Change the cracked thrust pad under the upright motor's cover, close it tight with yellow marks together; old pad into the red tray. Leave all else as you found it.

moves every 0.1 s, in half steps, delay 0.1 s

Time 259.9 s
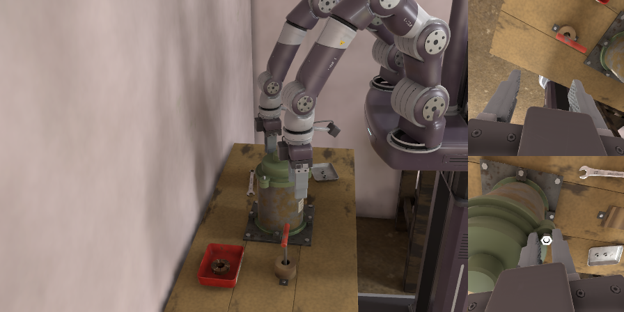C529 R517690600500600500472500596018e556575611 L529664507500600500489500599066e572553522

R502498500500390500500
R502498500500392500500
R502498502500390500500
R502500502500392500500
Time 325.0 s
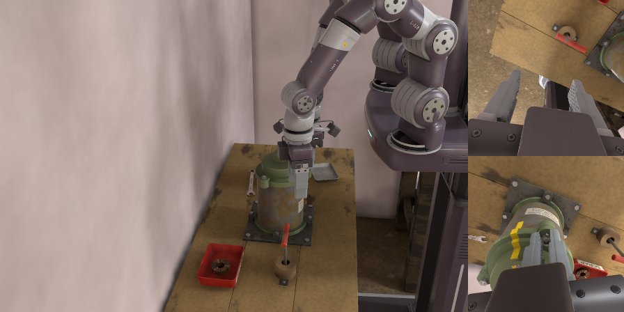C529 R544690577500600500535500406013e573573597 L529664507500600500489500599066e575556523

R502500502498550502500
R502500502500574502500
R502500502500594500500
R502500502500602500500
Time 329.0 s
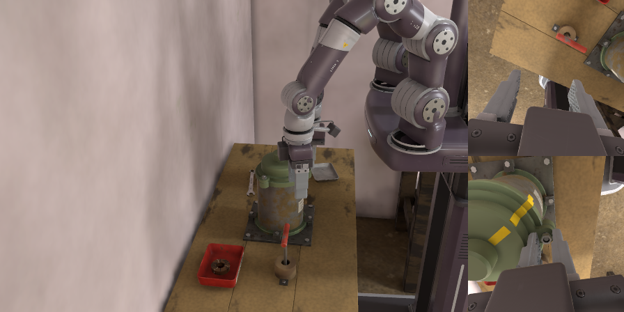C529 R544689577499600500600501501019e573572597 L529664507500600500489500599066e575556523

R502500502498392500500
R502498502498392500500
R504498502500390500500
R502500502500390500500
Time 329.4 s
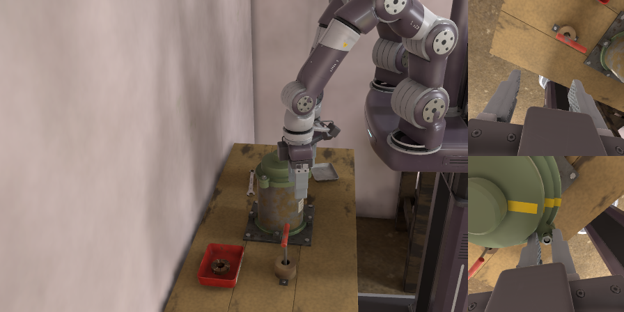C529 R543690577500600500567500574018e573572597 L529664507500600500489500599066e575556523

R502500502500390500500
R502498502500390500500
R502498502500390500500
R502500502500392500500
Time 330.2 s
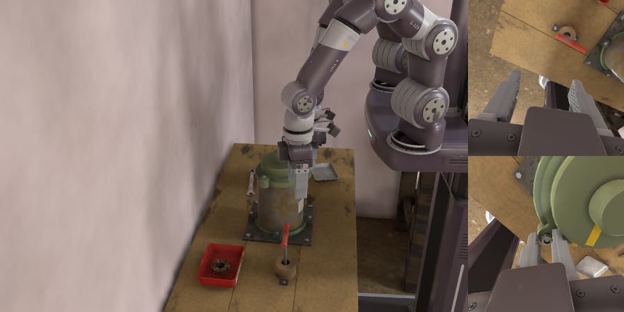C529 R544690577500600500419500558018e573572597 L529664507500600500489500599066e575556523

R502500502500392500500
R502498502500390500500e504504504
R502498502500390500500
R502498502500390500500
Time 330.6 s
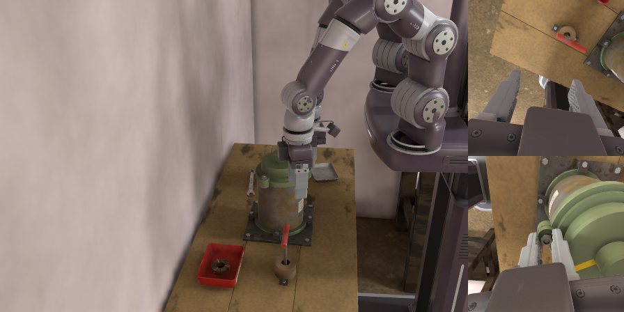C529 R544690577500600500402500479018e573573597 L529664507500600500489500599066e575557523

R502498502500390500500
R502500502500390500500
R502500502500398500500
R502498502500436500500
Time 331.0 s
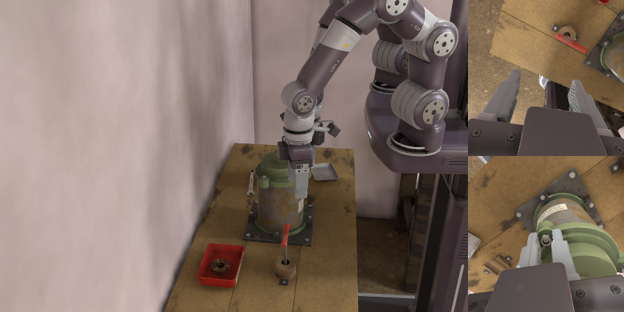C529 R544690577500600500450500413018e573573597 L529664507500600500489500599066e576557523

hold
hold
hold
R502500502498524500482
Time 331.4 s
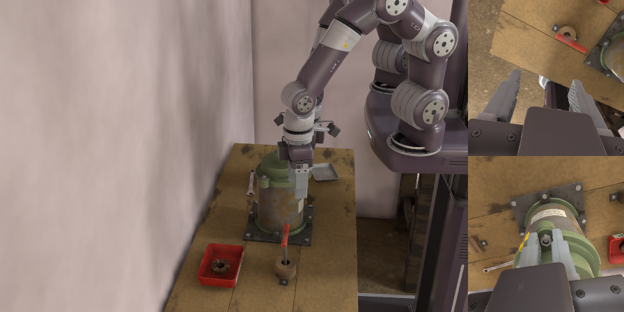C529 R544690577500600500477500403018e573573597 L529664507500600500489500599066e576557523

R502500502500550500500
R502498502500578500500
R502498502500598500500
R502498502500606500500
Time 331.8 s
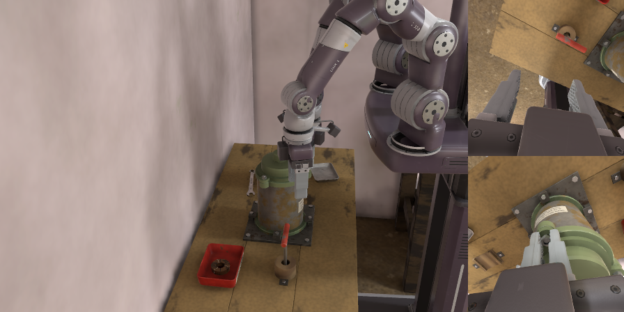C529 R544690577500600500444500417013e573573597 L529664507500600500489500599066e576557523

R502498502500610502500
R502498502500610502500
R502498502500610500500
R502498502500608500500
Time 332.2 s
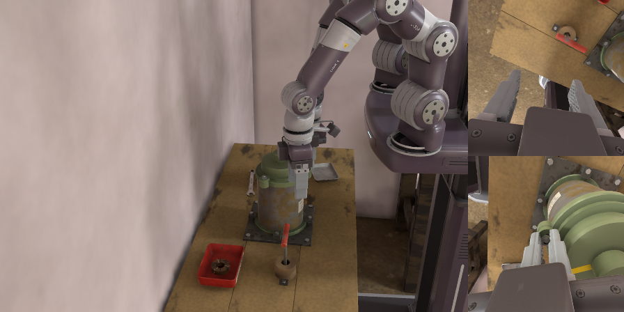C529 R544690577499600500401499486012e573573597 L529664507500600500489500599066e576557523

R502498502500610500500
R504498502500608500500
R504498502500608500500
R504498502500608500500
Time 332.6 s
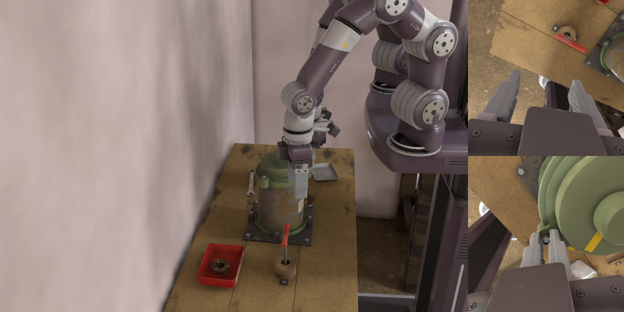C529 R543690577500600500423500564012e573573597 L529664507500600500489500599066e576557523

R504498502500610500500
R504498502500610500500
R504498502500610500500
R504498502500610500500
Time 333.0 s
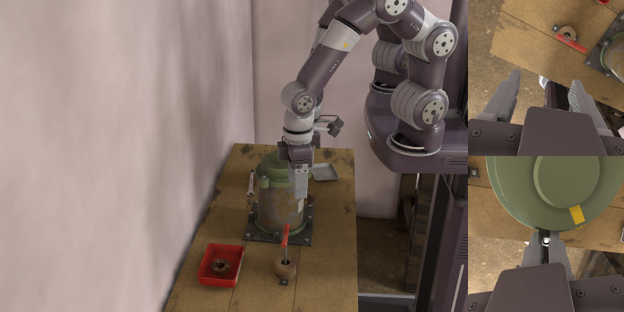C529 R543690577500600500495500600012e573573597 L529664507500600500489500599066e576557523

R504498502500610500500
R504498502500610500500
R504498500500608500500
R504498500500610500500
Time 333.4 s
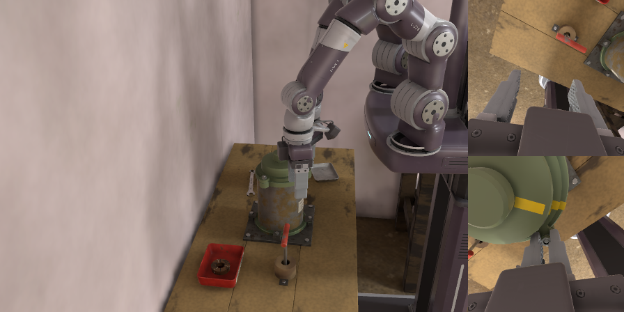C529 R543690577500600500571500571012e573573597 L529664507500600500489500599066e576557523

R504498500500610500500
R504498500500610502500
R504498500500610502500
R502498500500608500500
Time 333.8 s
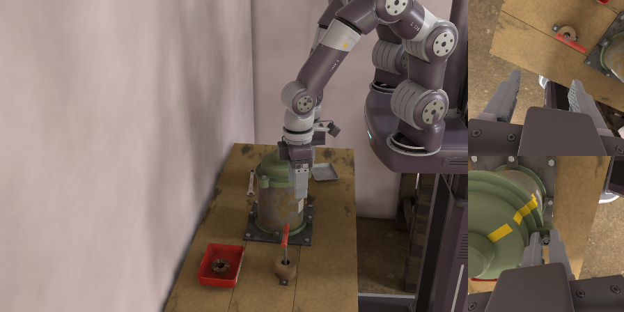C529 R544690577500600500600500494012e573573597 L529664507500600500489500599066e576557523

R502498500498604500500
R502498500498564500500
R502498500500522500500
hold
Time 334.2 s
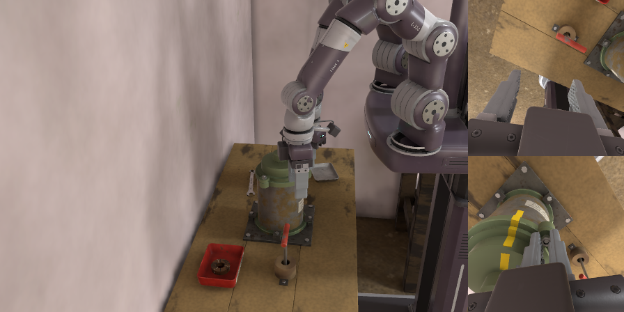C529 R544690577500600500574500432012e573573597 L529664507500600500489500599066e576557523

hold
R502498500500476500510
R502498500500448500506
R502500502498422500500
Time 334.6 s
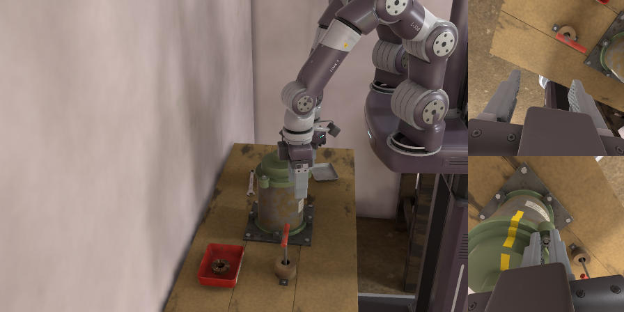C529 R544690577500600500577500436021e573573597 L529664507500600500489500599066e576557523

R502500502498400500500
R502498502500394500500
R502498502500392500500
R502498502500390500500
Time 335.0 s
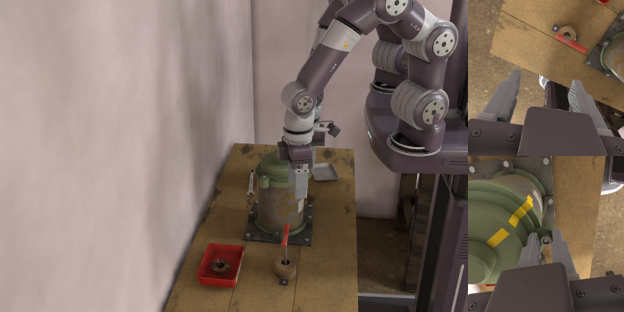C529 R544690577500600500600500501018e573573597 L529664507500600500489500599066e576557523

R502498502500390500500
R502500502498392500500
R502500502498390498500
R502498502500390500500
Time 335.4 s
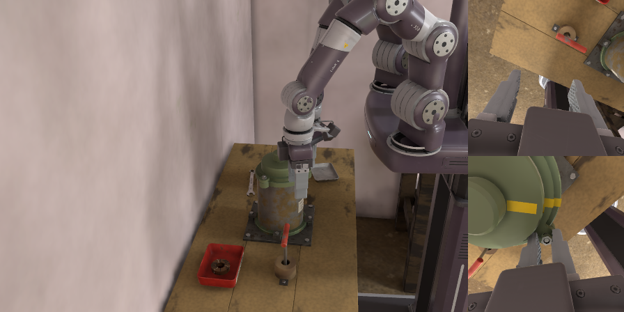C529 R544690577500600500567500575018e573573597 L529664507500600500489500599066e576557523

R502498502500392500500
R504498502500390500500
R502498502500392500500
R502498502500390500500
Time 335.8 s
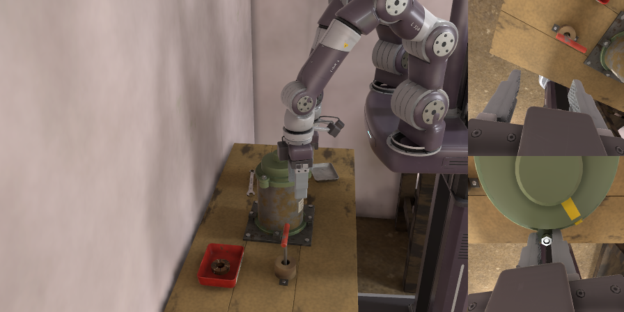C529 R544690577500600500489500599018e573573597 L529664507500600500489500599066e576557523

R502500502500390500500
R502500502500390500500
R502498502500392500500
R502498502498392500500
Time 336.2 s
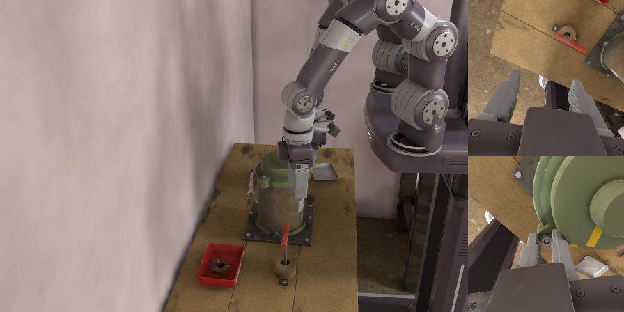C529 R544691577500600500418500558018e573573597 L529664507500600500489500599066e576557523

R502498502498390500500
R502498502500392500500
R502498502500392500500
R502498502500390500500
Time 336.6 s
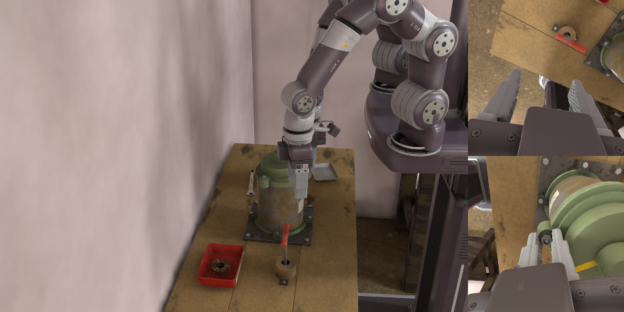C529 R544690577500600500402500479018e573573597 L529664507500600500489500599066e576557523

R502498502500390500500
R502498502498390500500
R502498502498400500500
R502500502500438502500
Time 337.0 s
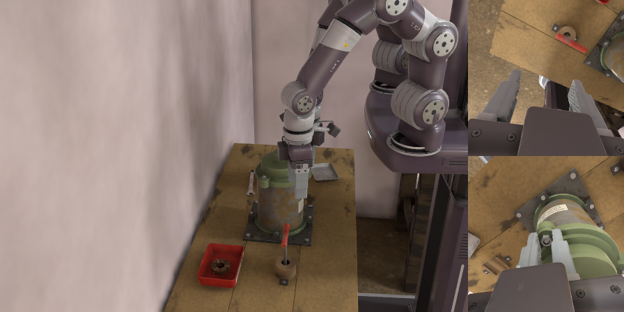C529 R544690577501600500451500413018e572573597 L529664507500600500489500599066e576557523

hold
R502498502
hold
R502498502500504500482
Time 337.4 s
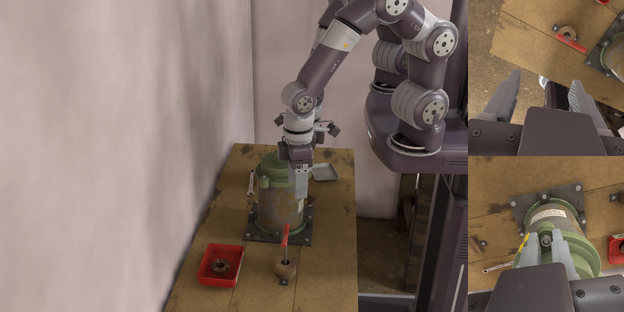C529 R544690577500600500477500403018e573573597 L529664507500600500489500599066e576557523

R502498502500524500500
R502498502500548500500
R502498502500572500500
R502498502500592500500
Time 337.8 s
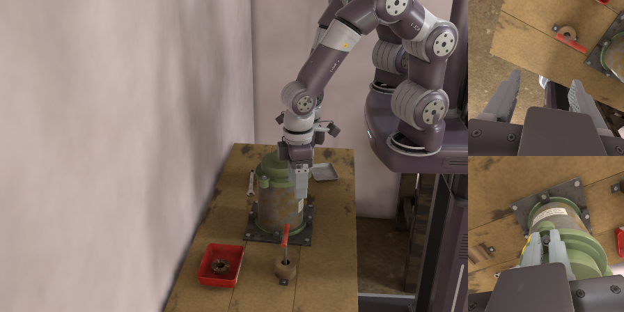C529 R544690577500600500459500409013e573573597 L529664507500600500489500599066e576557523

R502498502500600500500
R502498502500600500500
R502498502500600500500
R502498502500600500500
